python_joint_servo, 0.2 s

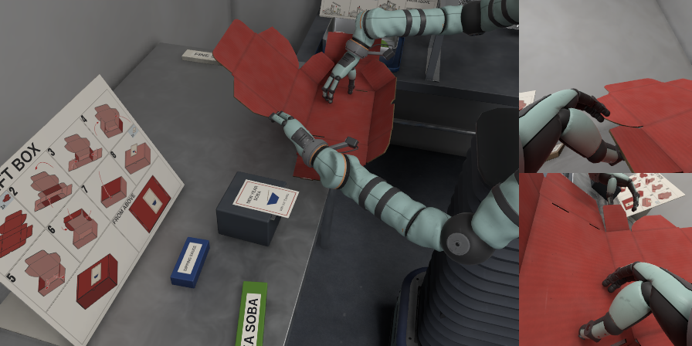R joints 32 50 -27 93 89 -69 -7, 512 -247 815, 1 0 -100, 64 77 1, 62, tips 13 2 105, 18 76 105, 4 76 105. L joints 31 14 -28 76 0 4 50, 604 8 867, 54 -69 -48, -67 -1 -74, 50, tips 12 -8 105, 17 -70 106, 3 -71 106. Torso joints 244. Base. Camera 384 919 1556, 22 -71 -67, -96 -29 -1
right.servo_j([0.552, 0.874, -0.465, 1.628, 1.555, -1.207, -0.114])
right.gripper.move(0.062)
right.move_thumb(0.013, 0.002, 0.105)
right.move_index(0.018, 0.076, 0.105)
right.move_middle(0.004, 0.076, 0.105)
left.servo_j([0.546, 0.238, -0.496, 1.326, -0.004, 0.072, 0.866])
left.gripper.move(0.050)
left.move_thumb(0.012, -0.008, 0.105)
left.move_index(0.017, -0.070, 0.106)
left.move_middle(0.003, -0.071, 0.106)
torso.move(0.244)
base.move(0.000, 0.000, 0.000)

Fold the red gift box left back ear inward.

right.servo_j([0.541, 0.856, -0.470, 1.599, 1.550, -1.192, -0.147])
right.gripper.move(0.063)
right.move_thumb(0.013, 0.004, 0.106)
right.move_middle(0.004, 0.081, 0.107)
left.servo_j([0.558, 0.273, -0.544, 1.376, -0.052, 0.079, 0.817])
left.move_thumb(0.013, -0.007, 0.105)
left.move_index(0.017, -0.071, 0.106)
